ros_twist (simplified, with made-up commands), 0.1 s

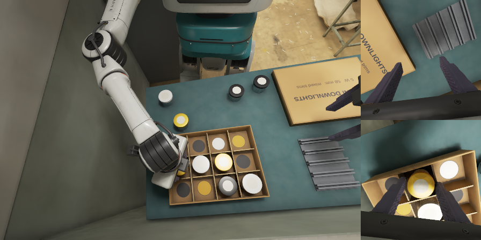R 579 -38 860, 0 0 -100, -99 13 0, 65. L 380 380 938, 0 0 -100, 100 0 0, 80. Base. Camera 619 59 1425, -33 -21 -92, -21 97 -14

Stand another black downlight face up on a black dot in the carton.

right_twist: {linear: {x: -0.001, y: 0.000, z: 0.093}, angular: {x: 0.00, y: 0.00, z: 0.00}}
right_gripper: {position: 0.080}
left_twist: {linear: {x: 0.000, y: 0.000, z: 0.000}, angular: {x: 0.00, y: 0.00, z: 0.00}}
left_gripper: {position: 0.080}
cmd_vel: {linear: {x: 0.000, y: 0.000}, angular: {z: 0.00}}
